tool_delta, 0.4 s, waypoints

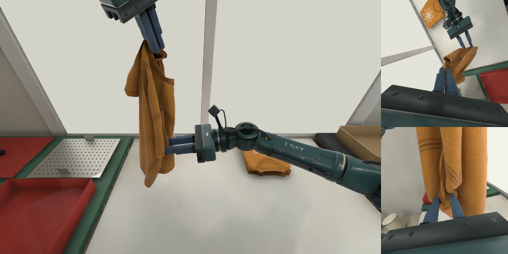R -56 313 353, -99 17 0, 1 3 100, 27. L -70 57 375, 17 90 40, -64 41 -66, 4. Base. Head 0 35. Camera 1357, 0 57 82, 100 0 0

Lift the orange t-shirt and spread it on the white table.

R500501503500500500500 L500500500500500500496 B500500500
